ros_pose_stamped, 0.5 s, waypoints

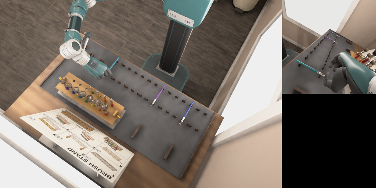R 456 -207 74, -21 7 -98, 5 100 6, 7, tips 17 31 107, 18 63 108, 6 44 74, -10 40 66, -21 39 59. Base. Camera 857 161 1083, -36 -14 -92, -48 88 6
pose: {position: {x: 0.4560, y: -0.2070, z: 0.0738}, orientation: {x: -0.024, y: -0.994, z: -0.032, w: 0.106}}
gripper: {position: 0.0072}
thumb: {thumb_x: 0.0175, thumb_y: 0.0311, thumb_z: 0.1066}
index: {index_x: 0.0177, index_y: 0.0629, index_z: 0.1080}
middle: {middle_x: 0.0064, middle_y: 0.0437, middle_z: 0.0742}
ring: {ring_x: -0.0100, ring_y: 0.0398, ring_z: 0.0662}
little: {little_x: -0.0211, little_y: 0.0392, little_z: 0.0593}
base: {forward: 0.0000, left: 0.0000, turn_left: 0.000}

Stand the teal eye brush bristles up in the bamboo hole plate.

pose: {position: {x: 0.4451, y: -0.2068, z: 0.0506}, orientation: {x: -0.026, y: -0.991, z: -0.028, w: 0.127}}
gripper: {position: 0.0069}
thumb: {thumb_x: 0.0174, thumb_y: 0.0310, thumb_z: 0.1066}
index: {index_x: 0.0177, index_y: 0.0624, index_z: 0.1079}
middle: {middle_x: 0.0064, middle_y: 0.0439, middle_z: 0.0743}
ring: {ring_x: -0.0101, ring_y: 0.0400, ring_z: 0.0658}
little: {little_x: -0.0207, little_y: 0.0392, little_z: 0.0590}
base: {forward: -0.0001, left: -0.0002, turn_left: 0.000}
